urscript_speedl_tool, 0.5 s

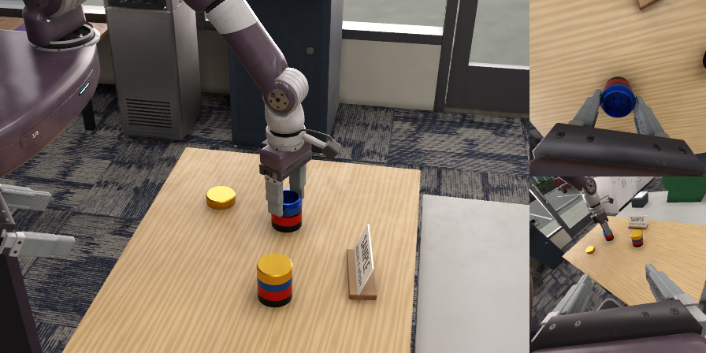R -307 585 795, 71 50 49, 51 12 -85, 94. L 28 752 1084, 1 100 0, -61 0 -79, 57. Base. Camera 807, -1 54 84, 100 2 0

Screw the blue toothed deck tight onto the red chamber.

speedl(in_tool([0.000, -0.001, 0.000, 0.00, 0.00, 0.00]), a=5) # right
rq_move(0) # right
speedl(in_tool([-0.001, 0.002, 0.008, 0.00, 0.00, 0.18]), a=5) # left
rq_move(128) # left
set_base([0.000, 0.000, 0.000])
